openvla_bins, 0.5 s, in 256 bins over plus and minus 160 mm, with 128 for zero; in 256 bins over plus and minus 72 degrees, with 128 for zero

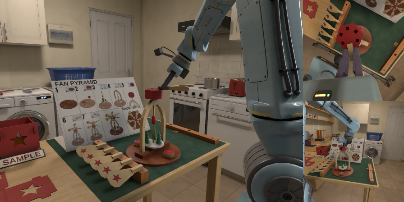R 48 -56 723, -55 79 26, 18 -19 97, 11. Camera 1208, 1 -98 -19

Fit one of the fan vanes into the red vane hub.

128 128 128 128 128 128 91
